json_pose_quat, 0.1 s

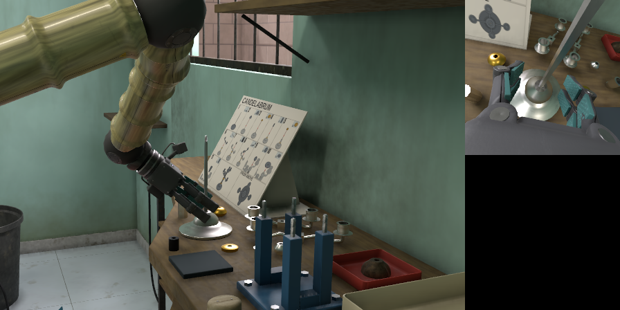R 751 56 883, 75 -17 -64, -22 -97 0, 75. Camera 282 -1122 1259, 41 89 -20, 91 -41 1
{"arm": {"position": [0.751, 0.056, 0.883], "rotation": [0.048, 0.899, -0.101, 0.424], "gripper": 0.075}}

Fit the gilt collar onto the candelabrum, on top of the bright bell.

{"arm": {"position": [0.720, 0.062, 0.908], "rotation": [0.049, 0.900, -0.096, 0.422]}}
